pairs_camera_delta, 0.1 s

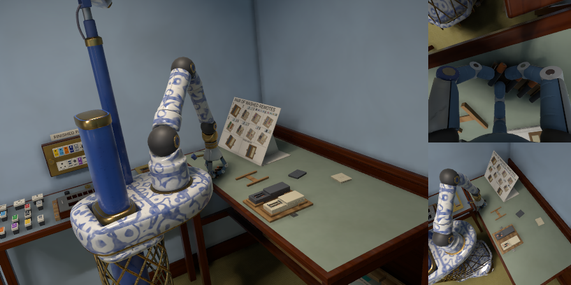R 7 159 1776, 13 93 34, 33 -37 87, 19, tips 0 -18 132, 15 9 133, -15 9 133. Base. Camera 760, -13 -93 -34

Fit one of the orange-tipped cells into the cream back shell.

position x=+0 y=+0 z=+0 rotation rx=+0.1 ry=+0.0 rz=+0.0 grip=+1 thumb thumb_x=+0 thumb_y=+0 thumb_z=+0 index index_x=+0 index_y=+1 index_z=+0 middle middle_x=+0 middle_y=+1 middle_z=+0
